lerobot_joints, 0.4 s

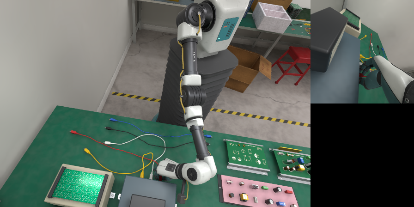R joints 43 15 30 -20 -97 133, 451 -484 73, 1 -7 -100, -80 -60 3, 10, tips 14 38 124, 26 62 127, 6 64 127, -10 43 56, -22 42 51. Torso joints 417. Base. Camera 588 -650 870, -53 32 -78, 42 90 8
{"j1.pos": 43.3, "j2.pos": 15.0, "j3.pos": 29.7, "j4.pos": -20.3, "j5.pos": -97.4, "j6.pos": 133.1, "grip.pos": 11, "thumb_x.pos": 13.6, "thumb_y.pos": 38.0, "thumb_z.pos": 123.8, "index_x.pos": 26.0, "index_y.pos": 62.0, "index_z.pos": 126.6, "middle_x.pos": 6.0, "middle_y.pos": 64.4, "middle_z.pos": 127.5, "ring_x.pos": -10.1, "ring_y.pos": 43.0, "ring_z.pos": 56.3, "little_x.pos": -21.7, "little_y.pos": 41.6, "little_z.pos": 51.3, "t1.pos": 416.8, "forward.pos": 0.0, "left.pos": 0.0, "turn_left.pos": 0.0}

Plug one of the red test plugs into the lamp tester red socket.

{"j1.pos": 43.2, "j2.pos": 15.0, "j3.pos": 30.1, "j4.pos": -20.3, "j5.pos": -97.3, "j6.pos": 133.0, "grip.pos": 31, "thumb_x.pos": 14.6, "thumb_y.pos": 26.2, "thumb_z.pos": 124.6, "index_x.pos": 23.6, "index_y.pos": 70.1, "index_z.pos": 125.4, "middle_x.pos": 6.0, "middle_y.pos": 72.8, "middle_z.pos": 125.4, "ring_x.pos": -10.0, "ring_y.pos": 41.8, "ring_z.pos": 60.7, "little_x.pos": -21.7, "little_y.pos": 40.6, "little_z.pos": 55.3, "t1.pos": 416.7, "forward.pos": 0.0, "left.pos": 0.0, "turn_left.pos": 0.0}
